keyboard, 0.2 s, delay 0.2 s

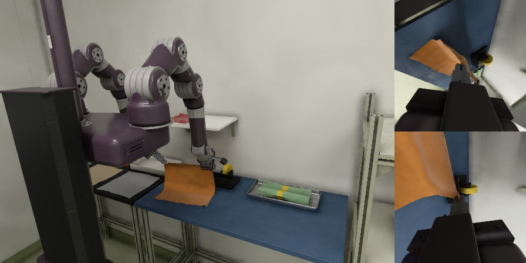R 42 512 1177, 24 68 70, 23 -74 64, 2. L -206 502 1253, 63 78 6, 68 -58 45, 2. Base. Camera 1480, -2 27 96, 100 6 0

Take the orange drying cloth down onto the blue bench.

R> d1 f2 w1 x1 L> f2 w1 x2
